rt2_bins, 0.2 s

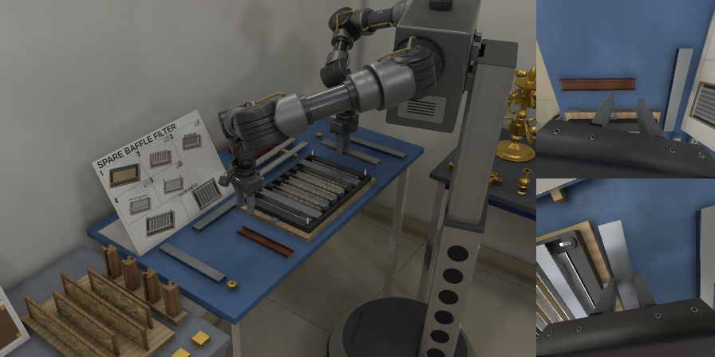R 328 -197 917, 0 1 -100, -34 -94 -1, 29. L 492 301 952, 0 0 -100, 86 -51 0, 38. Base. Camera -80 1573 1949, 31 -78 -54, -93 -36 -1

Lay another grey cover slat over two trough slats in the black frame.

0 136 155 145 128 129 131 255 137 154 128 128 128 195 166 128 128 128
